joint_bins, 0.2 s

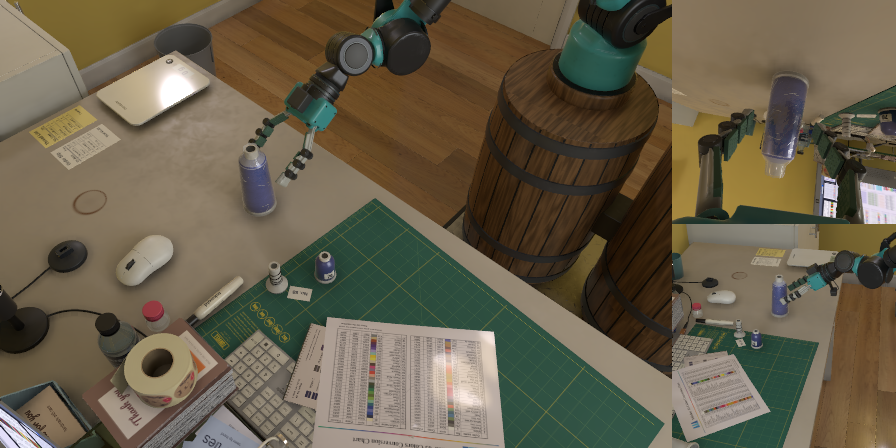R joints -65 38 139 26 41 -32, 498 741 86, 7 80 -59, -100 8 0, 86. Camera -102 1187 834, 43 -45 -78, -73 -69 0

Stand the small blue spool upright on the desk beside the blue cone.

128 114 133 128 128 128 189
